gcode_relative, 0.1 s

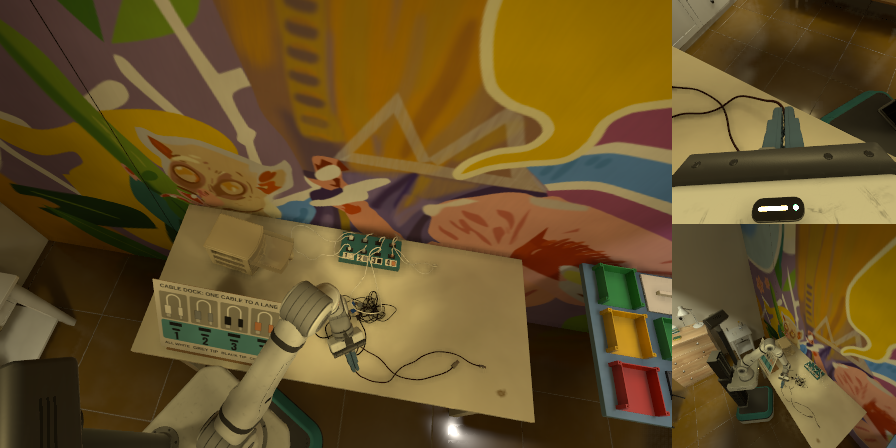R 433 -137 843, -33 -67 -66, -89 45 -1, 2. Base. Camera 173 -166 2194, 41 26 -87, 62 -78 6

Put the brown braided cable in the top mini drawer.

G91 G1 X-4.8 Y8.0 Z-16.9 A0.9 B-0.4 C-3.2 S0.3
